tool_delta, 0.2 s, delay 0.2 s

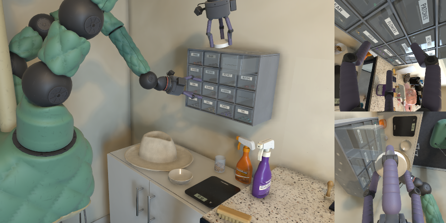R 199 41 1031, 22 95 20, -27 26 -93, 61. L 142 266 1224, 89 24 39, 22 -97 9, 82. Camera 722, 1 29 96, 100 -2 0

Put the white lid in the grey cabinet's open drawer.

R544434544500501500490 L500500500
